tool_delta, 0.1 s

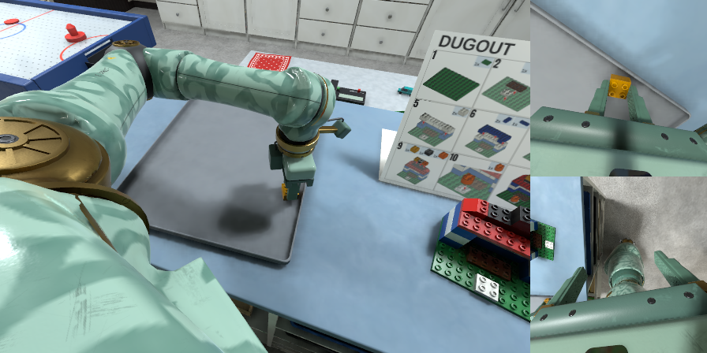R 359 148 -194, 0 100 0, 2 0 -100, 110. L 53 411 303, 0 100 0, 10 0 -99, 30. Base. Head 50 51. Camera 444, 0 78 63, 100 0 0

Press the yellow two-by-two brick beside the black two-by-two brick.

R500500500 L500500494500500500490 B500500500
